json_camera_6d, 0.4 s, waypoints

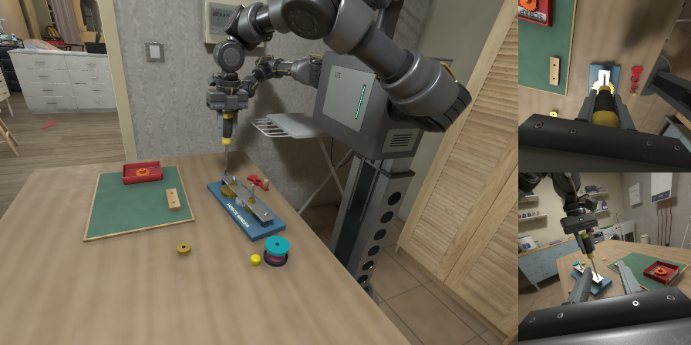R -133 -237 946, -15 50 -86, -99 -14 9, 45. L -97 -123 767, -8 88 47, 90 -13 41, 29. Base. Camera 462, 8 -88 -47
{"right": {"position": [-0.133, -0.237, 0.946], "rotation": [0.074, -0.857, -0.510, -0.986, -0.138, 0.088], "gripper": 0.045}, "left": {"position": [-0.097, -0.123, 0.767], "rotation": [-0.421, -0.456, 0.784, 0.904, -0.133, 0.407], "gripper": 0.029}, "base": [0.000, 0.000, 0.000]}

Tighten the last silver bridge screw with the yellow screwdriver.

{"right": {"position": [-0.132, -0.237, 0.945], "rotation": [0.073, -0.854, -0.515, -0.986, -0.139, 0.091], "gripper": 0.045}, "left": {"position": [-0.098, -0.114, 0.771], "rotation": [-0.398, -0.460, 0.794, 0.914, -0.129, 0.384], "gripper": 0.000}, "base": [0.000, 0.000, 0.000]}
